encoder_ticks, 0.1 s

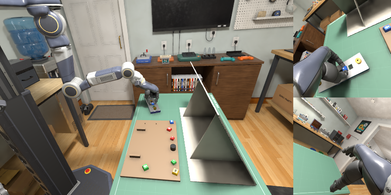R joints 59 96 -135 128 -23 -74 127, 485 -237 250, 64 -5 -77, 76 -6 64, 96, tips 15 -12 123, 21 106 124, 4 106 125, -13 107 122, -28 104 102. L joints 46 3 -18 96 -7 -63 13, 432 410 32, 0 0 -100, -77 -64 0, 3, tips 16 -34 124, 16 -59 126, 7 -45 65, -10 -42 57, -22 -41 52. Torso joints 690. Base. Camera 734 -234 471, -40 77 -49, 90 43 -7
2724,3142,509,3503,1789,1208,3491,96,15,-12,123,21,106,124,4,106,125,-13,107,122,-28,104,102,2570,2087,1842,3145,1968,1327,2198,3,16,-34,124,16,-59,126,7,-45,65,-10,-42,57,-22,-41,52,690,0,0,2048

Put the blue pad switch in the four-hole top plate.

2723,3142,509,3503,1790,1208,3491,96,15,-12,123,21,106,124,4,106,125,-13,107,122,-28,104,102,2570,2087,1842,3143,1968,1327,2198,6,16,-32,124,16,-61,126,7,-45,65,-11,-42,58,-21,-41,53,689,0,0,2048
